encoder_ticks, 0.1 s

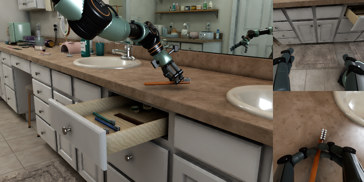R joints 20 42 58 7 -70 138, 482 -713 182, 7 -57 -82, -89 -41 21, 4, tips 0 -13 129, 12 5 129, -12 11 131. L joints -15 38 95 82 -46 21, 474 306 160, 56 -54 -63, -74 -67 -8, 126, tips 0 75 145, 12 -74 147, -12 -74 147. Torso joints 773. Camera -545 -671 407, 96 12 -25, 12 -99 0
2270,2524,2710,2124,1247,3621,4,0,-13,129,12,5,129,-12,11,131,1880,2477,3134,2980,1525,2283,126,0,75,145,12,-74,147,-12,-74,147,773

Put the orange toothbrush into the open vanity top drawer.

2165,2542,2876,2137,1161,3668,0,0,-11,128,12,6,130,-12,7,129,1879,2478,3134,2980,1525,2282,126,0,75,145,12,-74,147,-12,-74,147,773
